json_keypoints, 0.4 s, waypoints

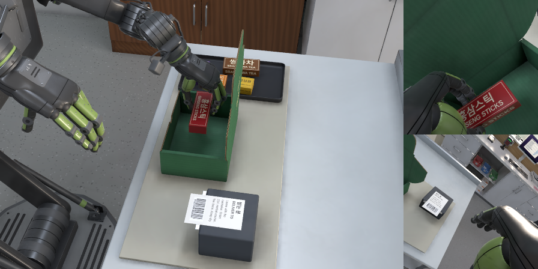R 370 -365 363, 0 0 -100, 100 0 0, 96, tips 15 -12 123, 21 106 124, 4 106 125, -13 107 122, -28 104 102. L 532 29 101, 0 1 -100, -100 1 0, 37, tips 15 -20 124, 24 -73 126, 6 -73 125, -10 -42 56, -22 -42 51. Base. Camera 676 -918 925, -11 71 -69, 99 16 1
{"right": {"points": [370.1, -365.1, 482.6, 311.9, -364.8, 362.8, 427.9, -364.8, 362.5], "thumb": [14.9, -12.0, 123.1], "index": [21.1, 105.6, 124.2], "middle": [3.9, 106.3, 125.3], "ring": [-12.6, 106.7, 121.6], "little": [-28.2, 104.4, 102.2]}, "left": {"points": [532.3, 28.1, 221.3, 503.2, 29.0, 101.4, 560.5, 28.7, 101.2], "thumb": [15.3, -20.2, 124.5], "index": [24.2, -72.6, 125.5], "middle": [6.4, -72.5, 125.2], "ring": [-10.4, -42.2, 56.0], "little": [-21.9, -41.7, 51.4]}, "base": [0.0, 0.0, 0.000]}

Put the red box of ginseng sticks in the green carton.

{"right": {"points": [370.1, -364.6, 482.7, 311.8, -364.4, 362.9, 427.8, -364.4, 362.6]}, "left": {"points": [531.9, 29.2, 165.5, 510.0, 30.3, 45.6, 552.8, 29.8, 45.4], "thumb": [16.1, -30.9, 122.6], "index": [22.9, -66.1, 124.4], "middle": [6.1, -67.0, 123.4], "ring": [-10.6, -42.4, 55.6], "little": [-21.2, -40.7, 52.2]}}
